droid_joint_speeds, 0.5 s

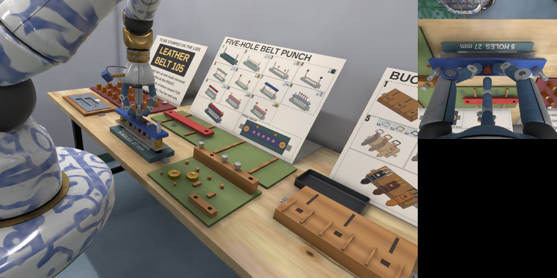R joints 28 43 74 118 -49 59 12, 401 188 99, 0 0 -100, 50 86 0, 24, tips 0 -20 147, 17 10 146, -17 10 147. Torso joints 495. Base. Camera 29 -448 386, 66 61 -44, 71 -69 10

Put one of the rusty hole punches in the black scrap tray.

[-0.03, 0.02, -0.05, 0.02, -0.04, -0.05, 0.03, 0.84, 0.000, 0.000, 0.000, 0.000, 0.000, 0.000, 0.000, 0.000, 0.000, 0.000, 0.000, 0.000, 0.000]
